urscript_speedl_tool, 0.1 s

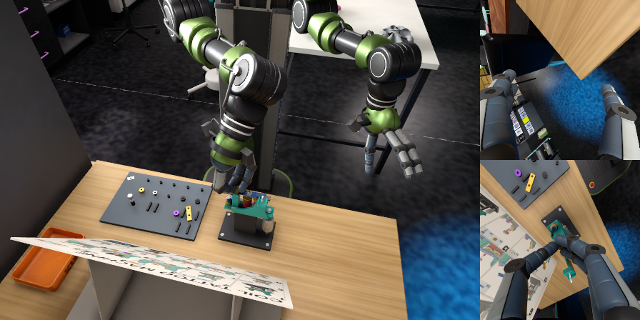R -6 512 419, 5 100 4, 69 -7 72, 0, tips 0 -11 144, 12 1 145, -12 7 146. L 343 525 480, 20 72 -66, -21 69 69, 126, tips 0 75 145, 12 -74 147, -12 -74 147. Base. Camera 1533, 1 72 69, 100 -1 0

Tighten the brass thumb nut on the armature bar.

speedl(in_tool([0.004, -0.001, 0.000, -0.02, -0.12, 2.18]), a=5) # right
rq_move(254) # right
set_thumb([0.000, 0.000, 0.000]) # right
set_index([0.000, 0.000, 0.000]) # right
set_middle([0.000, 0.000, 0.000]) # right
speedl(in_tool([0.000, 0.000, 0.000, 0.00, 0.00, 0.00]), a=5) # left
rq_move(0) # left
set_thumb([0.000, 0.000, 0.000]) # left
set_index([0.000, 0.000, 0.000]) # left
set_middle([0.000, 0.000, 0.000]) # left
set_base([0.000, 0.000, 0.00])
